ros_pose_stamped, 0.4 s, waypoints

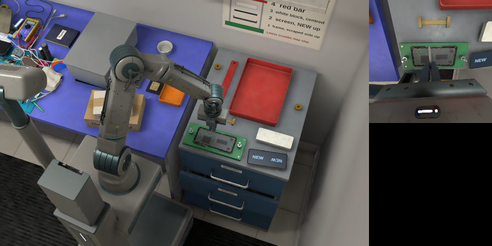R 384 -253 108, 0 -1 -100, 18 -98 1, 4. Base. Camera -461 -603 1689, 44 25 -86, 43 -90 -4
pose: {position: {x: 0.3836, y: -0.2525, z: 0.1080}, orientation: {x: 0.996, y: 0.089, z: 0.002, w: 0.003}}
gripper: {position: 0.0044}
base: {forward: 0.0000, left: 0.0000, turn_left: 0.000}

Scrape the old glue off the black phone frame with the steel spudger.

pose: {position: {x: 0.4138, y: -0.2090, z: 0.1172}, orientation: {x: 0.972, y: 0.235, z: 0.002, w: 0.004}}
gripper: {position: 0.0002}
base: {forward: -0.0001, left: 0.0000, turn_left: 0.000}
